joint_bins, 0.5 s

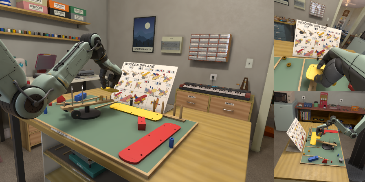R joints 53 23 108 -3 -90 35, 477 -488 154, 34 5 -94, 13 -99 -1, 12, tips 16 35 149, 23 78 151, 8 55 76, -13 52 67. Torso joints 665. Base. Camera -401 -254 332, 89 -41 -22, -41 -91 5

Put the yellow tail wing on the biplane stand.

126 128 112 136 144 119 0 128 124 131 127 133 131 128 128 128 128 128 128 128 128 128 128
